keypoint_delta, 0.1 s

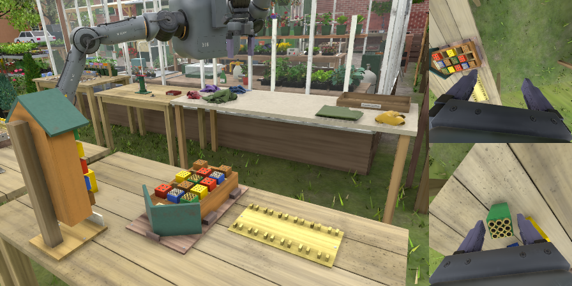R -657 572 1134, -1 100 0, 90 1 44, 68. L 103 130 1279, 0 100 0, 84 0 54, 94. Base. Camera 657, -2 38 93, 100 5 0

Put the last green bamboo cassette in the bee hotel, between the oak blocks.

R499500500538501518466499482 L500500500 B500500500
